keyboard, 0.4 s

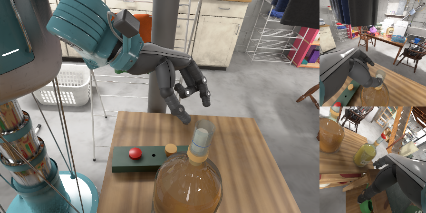R -258 287 155, 0 100 0, 76 0 -65, 96, tips 15 -12 123, 21 106 124, 4 106 125. L 79 236 286, 54 70 -47, -65 0 -76, 30, tips 15 -16 124, 15 -77 126, 6 -44 74. Base. Camera 622, 5 64 77, 100 -7 0

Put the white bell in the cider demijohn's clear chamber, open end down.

L> a10 r2 w8 x1
